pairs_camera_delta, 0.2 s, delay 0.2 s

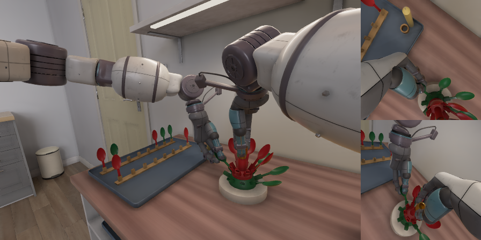R 168 72 481, 7 97 23, 36 -24 90, 18, tips 21 37 153, 33 74 154, 9 77 154. L 131 120 581, 43 71 -56, 15 -66 -73, 0, tips 19 -52 152, 33 -64 155, 5 -63 154. Base. Camera 323, -7 -97 -23

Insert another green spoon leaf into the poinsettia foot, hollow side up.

R: position x=-1 y=+4 z=+1 rotation rx=-0.2 ry=-0.1 rz=+0.1 grip=-15 thumb thumb_x=+4 thumb_y=+19 thumb_z=-5 index index_x=-1 index_y=-5 index_z=-1 middle middle_x=+0 middle_y=-6 middle_z=-2 | L: position x=+4 y=+6 z=-7 rotation rx=-0.1 ry=+0.2 rz=+0.1 grip=+1 thumb thumb_x=+1 thumb_y=-26 thumb_z=-12 index index_x=-4 index_y=+18 index_z=-8 middle middle_x=+2 middle_y=+15 middle_z=-9 | base forward=+0 left=+0 turn_left=+0.0
